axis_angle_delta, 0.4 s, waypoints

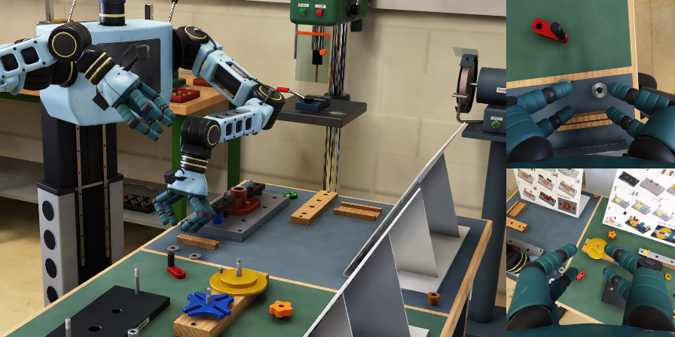R 511 -237 330, 56 49 -67, 66 -75 0, 34, tips 19 -25 131, 19 25 131, -19 25 131, -19 -26 131. L 410 -102 52, 5 -34 -94, -98 -20 2, 37, tips 18 26 111, 19 -27 112, -19 -29 113, -19 28 113. Base. Camera 1550 -1112 655, -65 71 -29, 73 68 3

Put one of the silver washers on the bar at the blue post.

right position: 0.0 0.0 0.0; rotation: 0.50 -0.54 0.68 0.1; gripper: 3.3; thumb: 0.0 0.0 0.0; index: 0.0 0.0 0.0; middle: 0.0 0.0 0.0; ring: 0.0 0.0 0.0
left position: -1.2 -2.7 -1.1; rotation: 0.20 -0.70 -0.69 1.2; gripper: 2.8; thumb: 0.0 -0.5 -0.3; index: 0.0 0.7 -0.4; middle: 0.0 0.9 -0.5; ring: 0.0 -0.8 -0.5
base: 0.0 0.0 0.0
